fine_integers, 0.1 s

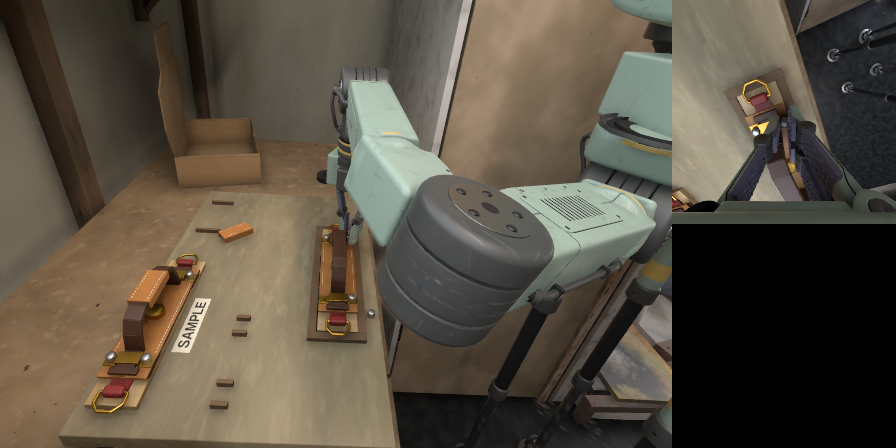R 531 -211 65, 0 0 -100, -84 54 0, 9. Base. Camera 684 340 436, -19 -82 -53, -98 19 6
53061,-21065,6466,15059,-27563,26,934,0,0,0

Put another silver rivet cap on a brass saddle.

53111,-21072,6449,15066,-27557,28,50,2,0,1
